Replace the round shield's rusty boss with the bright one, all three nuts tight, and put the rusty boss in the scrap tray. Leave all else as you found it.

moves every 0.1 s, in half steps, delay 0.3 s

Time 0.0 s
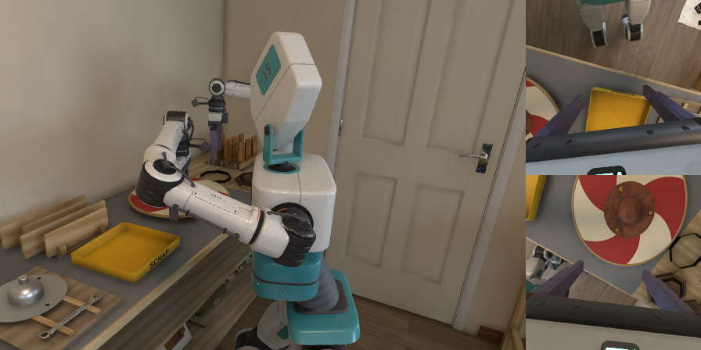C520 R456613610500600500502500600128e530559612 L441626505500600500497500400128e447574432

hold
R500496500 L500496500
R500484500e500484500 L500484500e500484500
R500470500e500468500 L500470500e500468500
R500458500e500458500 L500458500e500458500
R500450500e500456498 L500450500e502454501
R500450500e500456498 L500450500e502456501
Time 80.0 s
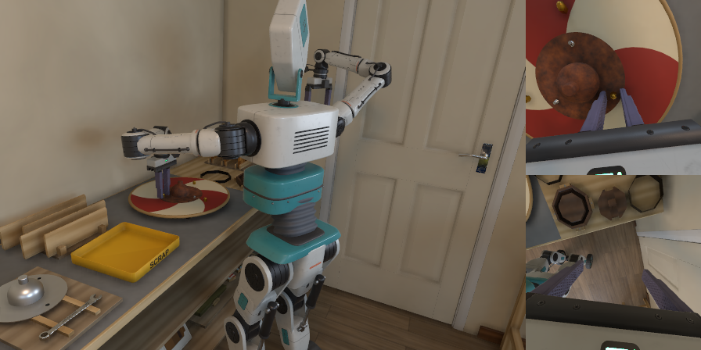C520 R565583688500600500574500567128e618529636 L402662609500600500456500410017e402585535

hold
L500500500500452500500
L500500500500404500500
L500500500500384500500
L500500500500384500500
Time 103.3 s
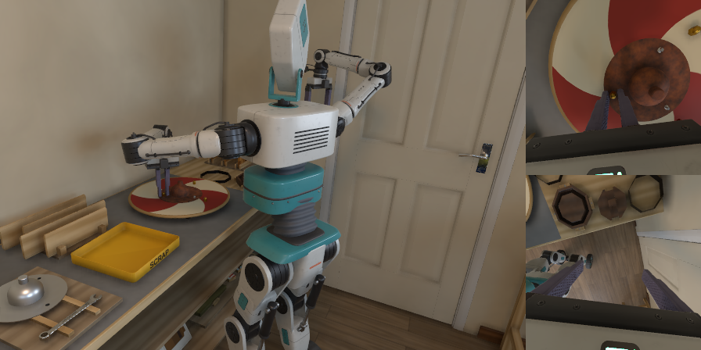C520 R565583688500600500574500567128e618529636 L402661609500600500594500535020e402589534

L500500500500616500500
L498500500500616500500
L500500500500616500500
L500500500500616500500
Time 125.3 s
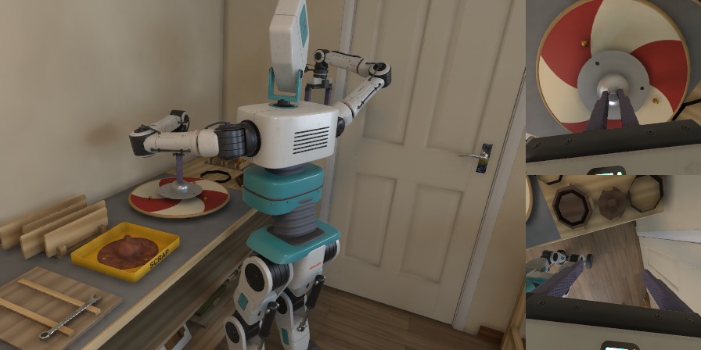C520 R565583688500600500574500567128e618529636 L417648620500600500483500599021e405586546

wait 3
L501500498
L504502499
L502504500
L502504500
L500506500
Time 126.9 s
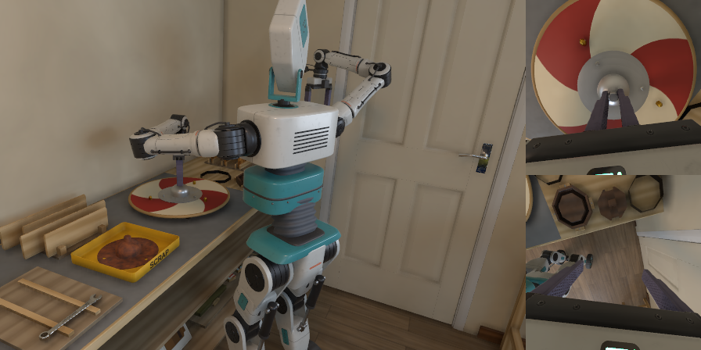C520 R565583688500600500574500567128e618529636 L417652619500600500483500599021e405588545

hold
hold
hold
L500500500500500500525
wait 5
L500494500500496500500
L502476500500484500500
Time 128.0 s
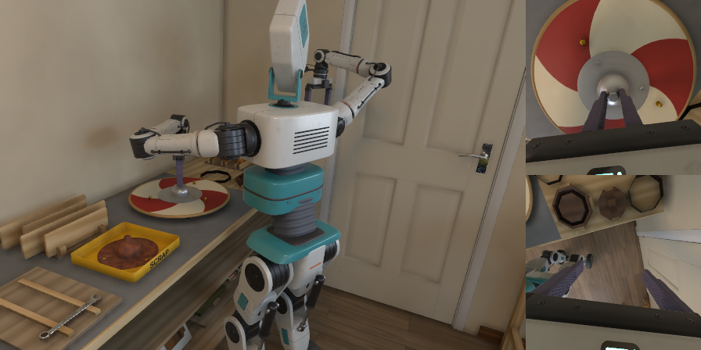C520 R565583688500600500574500567128e618529636 L417652619500600500483500599038e405588545

L508462517500468500500
L518464557500450500500
L528474592500436500484
L534488609500432500500
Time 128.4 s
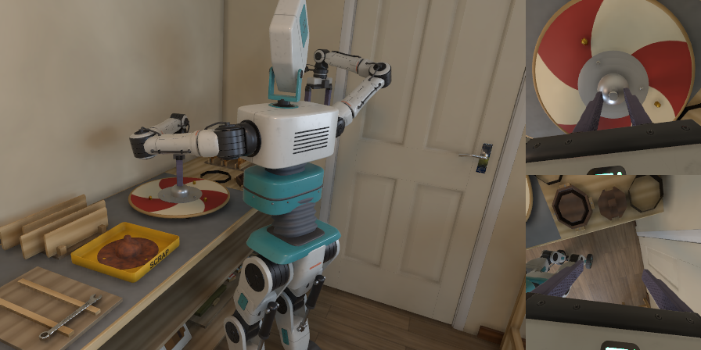C520 R565583688500600500574500567128e618529636 L417650619500600500478500598046e405587546

L534508607500438500500
L529540588500452500500
L519558561502466501500
L507558531
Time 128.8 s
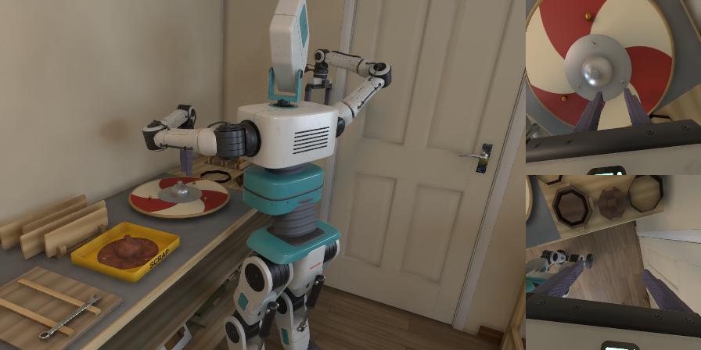C520 R565583689500600500574500567128e617529636 L422644637500600499438501579046e414584563

L500544508502496501500
L500522500
hold
hold
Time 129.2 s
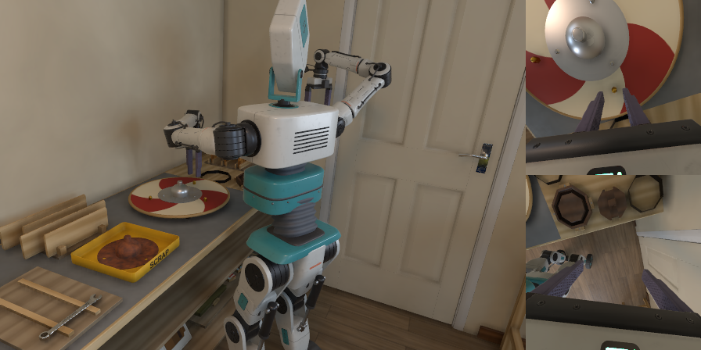C520 R565583688500600500574500567128e617529636 L427655650500600499420501560030e426588576

hold
hold
L498512500
L498526500
L500530500
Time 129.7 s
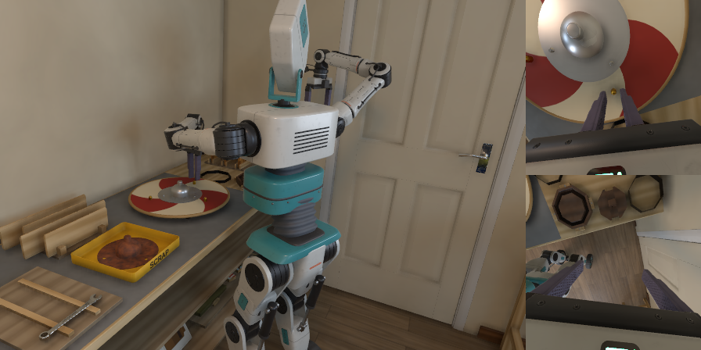C520 R565583688500600500574500567128e618529636 L427657650500600500420500560030e426588575

L500526500
L500516500
hold
hold
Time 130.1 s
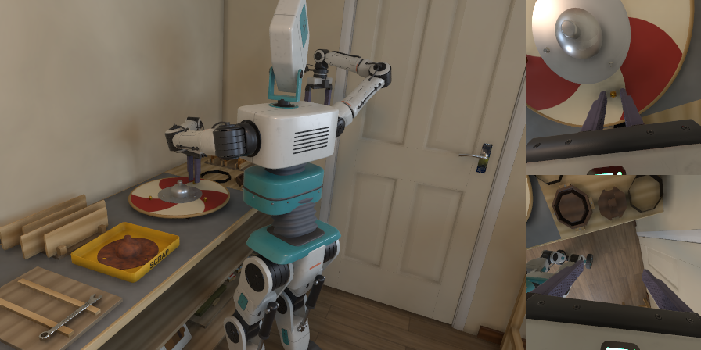C520 R565583688500600500574500567128e618529636 L427662650500600500420500560030e427590576

L502500500500500500470
hold
L500500500
hold
hold
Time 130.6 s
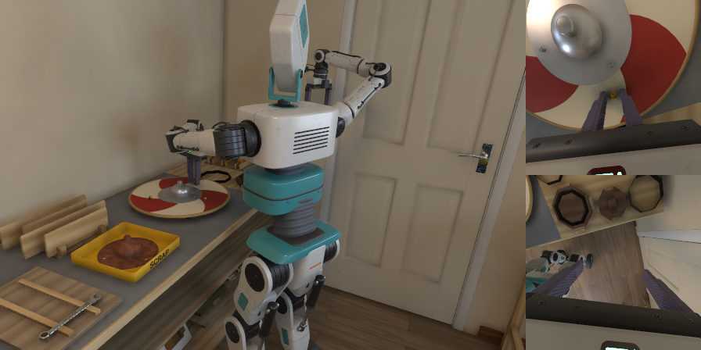C520 R565583688500600500574500567128e618529636 L427663650500600500420500560030e427591576

hold
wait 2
L497482497500514500500
L489466488500530500500
L466474463500542500500
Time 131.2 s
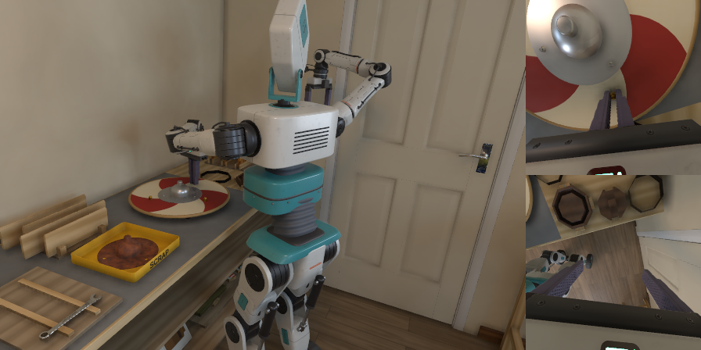C520 R565583688500600500574500567128e618529636 L427663650500600500420500560012e427591576

L449494440500550500500
L454506445500542498500
L471508464498528499500
L486506483
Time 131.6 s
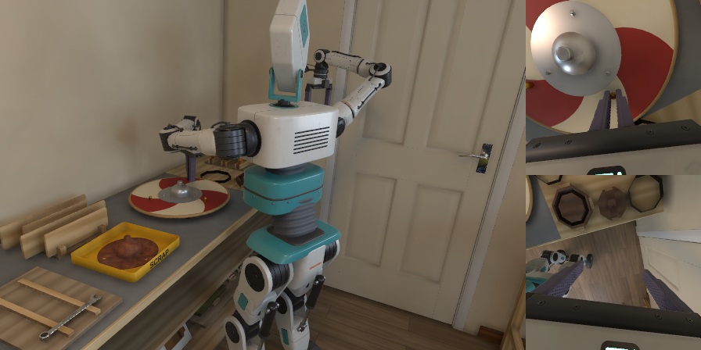C520 R565583689500600500574500567128e618529636 L422658645500600500437500578012e422589572

hold
L500500500500500500500
L500500500
hold
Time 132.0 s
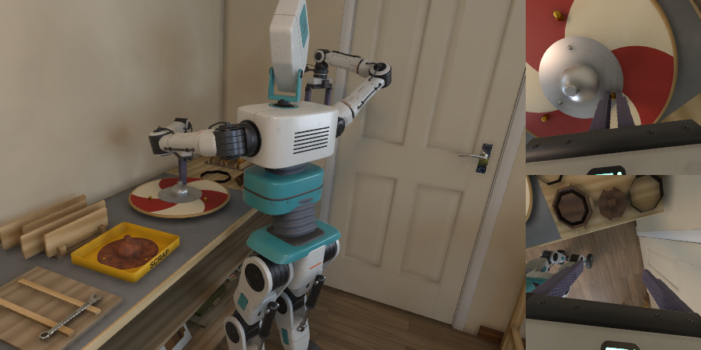C520 R565583688500600500574500567128e618529636 L416659638500600499452501587012e415590563

L500502500
L500504502
L500506502
L500508500
L500508500
L500506500
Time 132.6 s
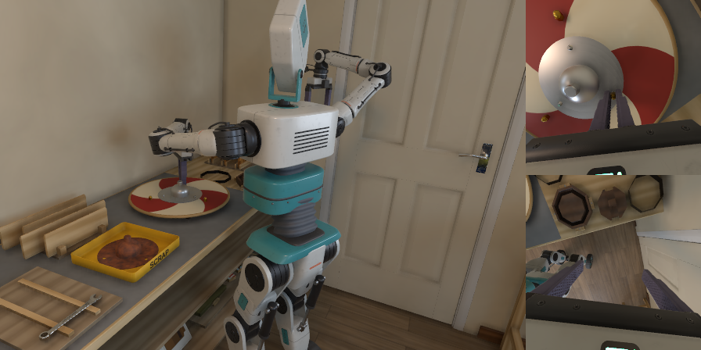C520 R565583688500600500574500567128e618529636 L416660638500600499452501587012e416590564

hold
hold
L500502500500546500500
L500502500500592500500
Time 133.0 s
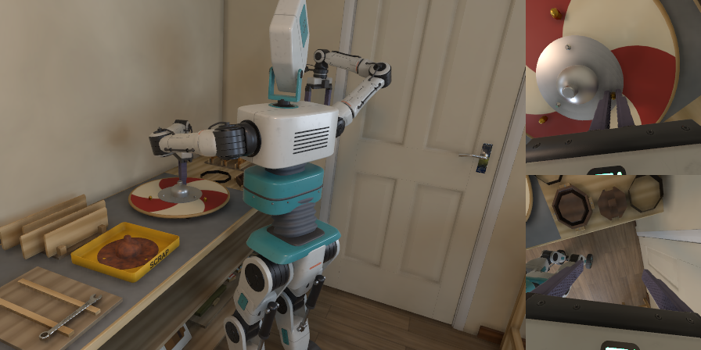C520 R565583688500600500574500567128e618529636 L416661638500600500452500587012e416590563

L500502500500610500500
L500504500500610500500
L500504500500610500500
L500504500500610500500
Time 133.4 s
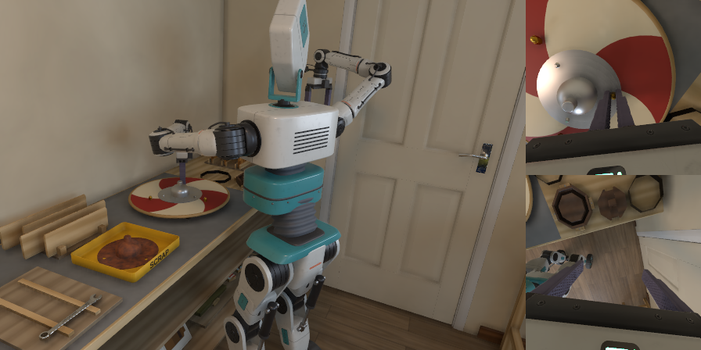C520 R565583688500600500574500567128e618529636 L416661638500600500493500600012e416590564

L500504500500612500500
L500504500500612500500
L500504498500610500500
L500504498500610500500
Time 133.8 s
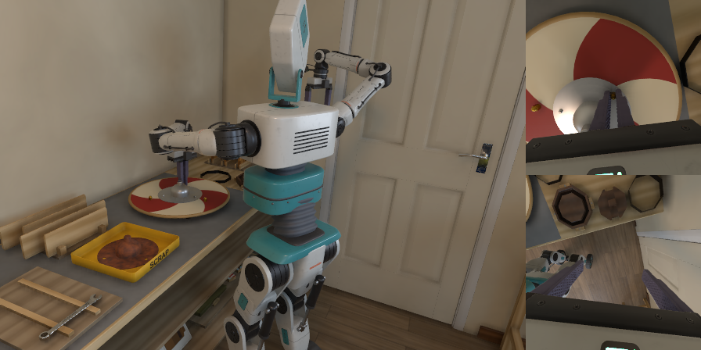C520 R565583688500600500574500567128e618529636 L416661638500600500577500564012e415588564

L500504498500610500500
L500504498500610500500
L500504498500610500500
L500504498500610500500
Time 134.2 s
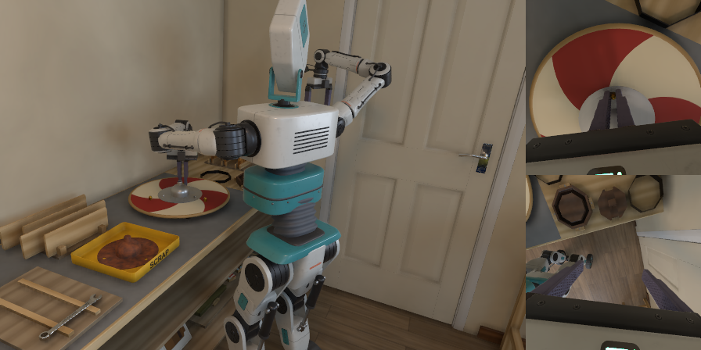C520 R565583688500600500574500567128e618529636 L416661638500600500599500487012e415587564

L500504498500610500500
L498504499500610500500
L498504499500610500500
L498504499500610500500
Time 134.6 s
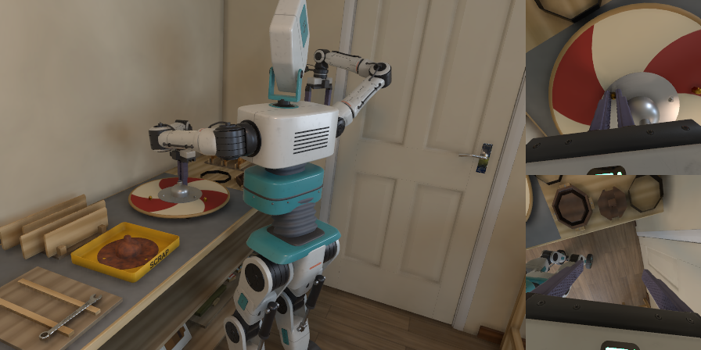C520 R565583688500600500574500567128e618529636 L416661638500600500565500424012e415586564

L498504500500610500500
L498504500500610502500
L498504500500610502500
L498504500500612500500
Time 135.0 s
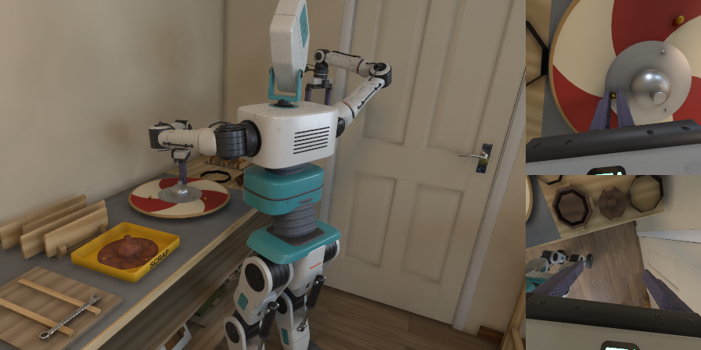C520 R565583688500600500574500567128e618529636 L416661638500600500488500401012e415586564

L498504500500612500500
L498504500500602500510
L498504500500564500508
hold
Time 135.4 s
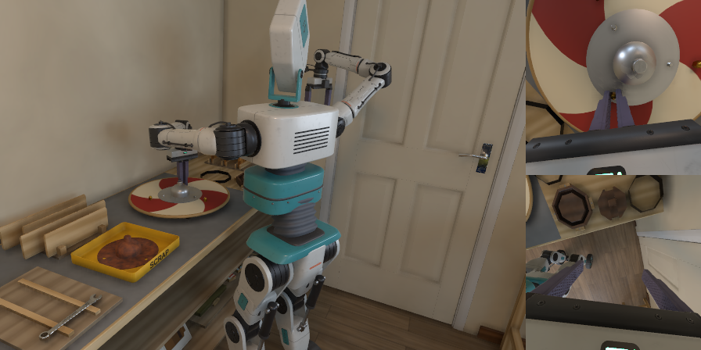C520 R565583688500600500574500567128e618529636 L416662638500600500413500451012e415585564

hold
hold
hold
hold
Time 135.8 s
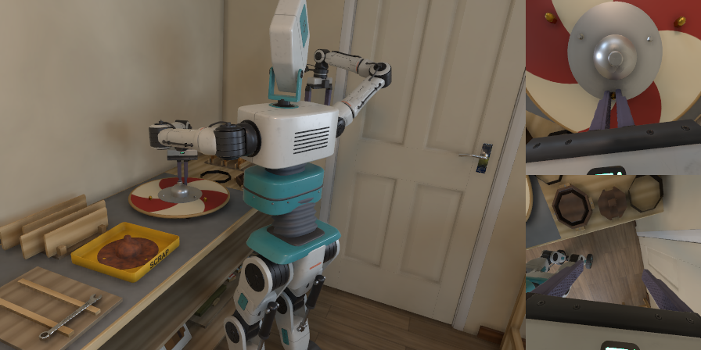C520 R565583688500600500574500567128e618529636 L416662638500600500403500478020e415584564

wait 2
L500498500500452500500
L500498500500404500500
L500500500500386500500
L500500500500384500500
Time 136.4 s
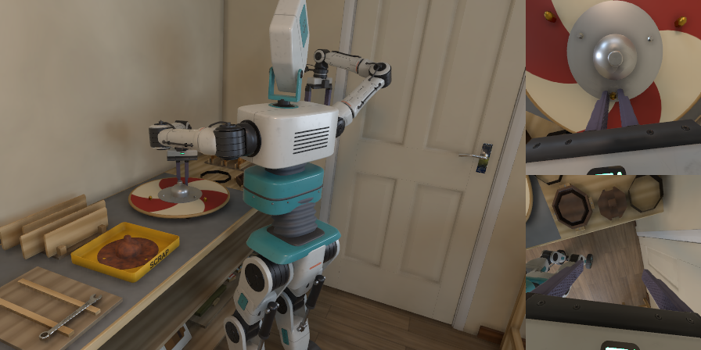C520 R565583688500600500574500567128e618529636 L416662638500600500403500477020e415585564

L500500500500384500500
L500500500500384500500
L500500500502384500500
L500500500502384500500
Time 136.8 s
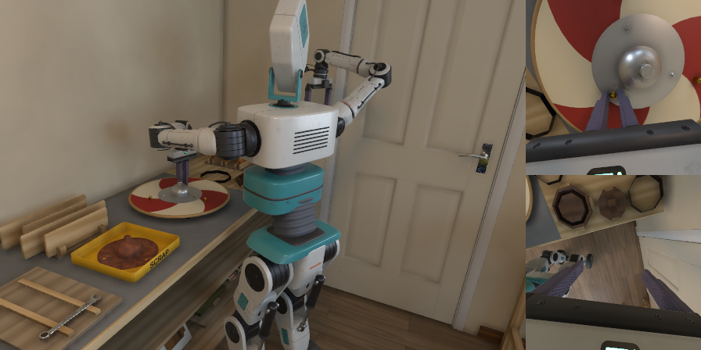C520 R565583688500600500574500567128e618529636 L416662638500600500447500415020e415585564

L500500500500384500500
L500500500500384500500
L500500500500384500500
L500500500500384500500
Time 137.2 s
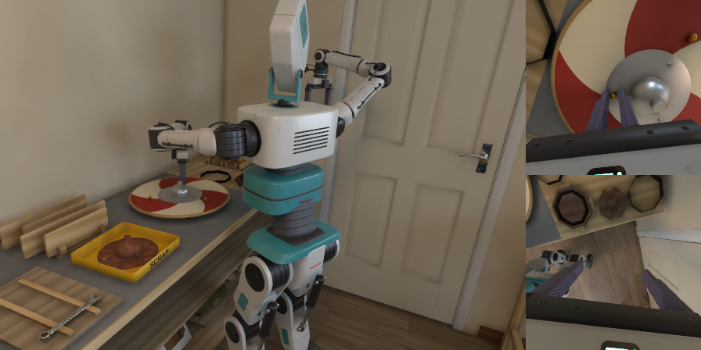C520 R565583688500600500574500567128e618529636 L416662638500600500542500409020e415586563

L500500500500384500500
L500500500500384500500
L500500500500384500500
L500500500502384500500
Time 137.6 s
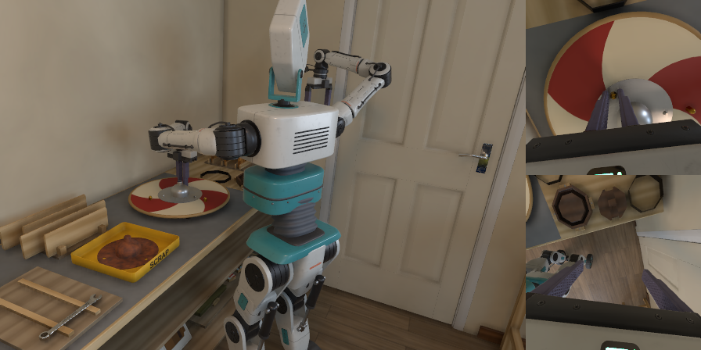C520 R565583688500600500574500567128e618529636 L416662638500600500593500463020e415587564

L500500500502384500500
L500500500500384500500
L500500500500384500500
L500500500500384500500
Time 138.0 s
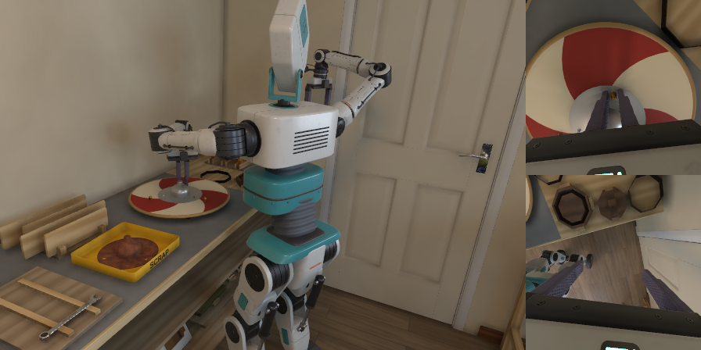C520 R565583688500600500574500567128e618529636 L416662638500600500582500557020e415588563

L500500500500384500500
L500500500500384500500
L500500500500386500500
L502500500500394498480
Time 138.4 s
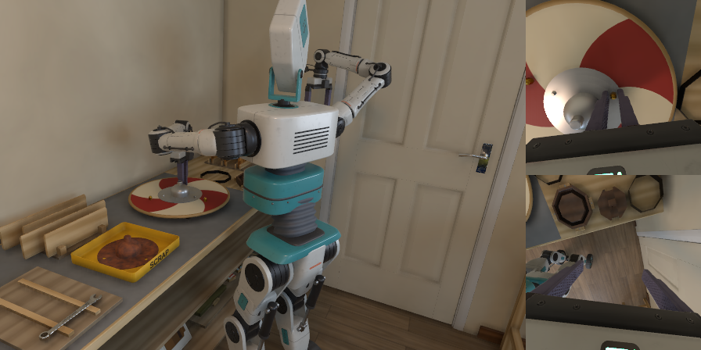C520 R565583688500600500574500567128e618529636 L416662638500600500509500600020e415589563

L500500500500432500500
hold
L500500500500496500500
hold
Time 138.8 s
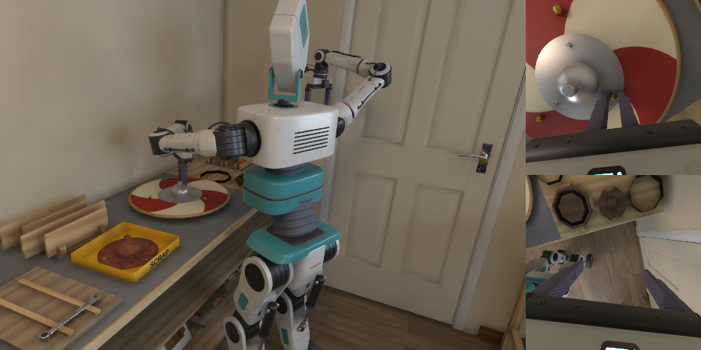C520 R565583688500600500574500567128e618529636 L416662638500600500435500576020e415591563

hold
hold
hold
L500500500500550500500
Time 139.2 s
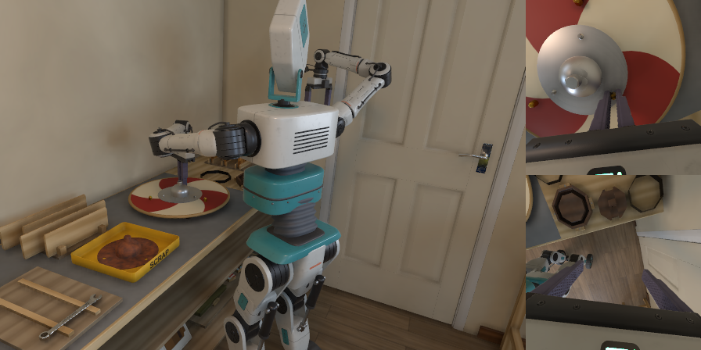C520 R565583688500600500574500567128e618529636 L416662638500600500431500573012e416591563

L500500500500598500500
L500500500500614500500
L500500500500614500500
L500500500500616500500
L500500500500616500500
